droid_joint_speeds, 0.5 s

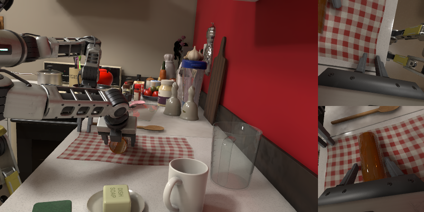R joints 75 21 -88 76 -69 55 -55, 487 52 21, -9 67 -74, 99 13 0, 76. L joints 104 59 -123 132 -94 50 -13, 324 148 16, 4 -34 -94, -99 -13 0, 24. Torso joints 442. Base. Camera 697 -739 317, -11 97 -20, 99 13 8

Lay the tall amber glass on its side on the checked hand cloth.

[0.15, 0.12, 0.00, 0.11, 0.11, 0.08, 0.04, 0.31, 0.00, 0.00, 0.00, 0.00, 0.00, 0.00, 0.00, 0.78, 0.000, 0.000, 0.000, 0.000]
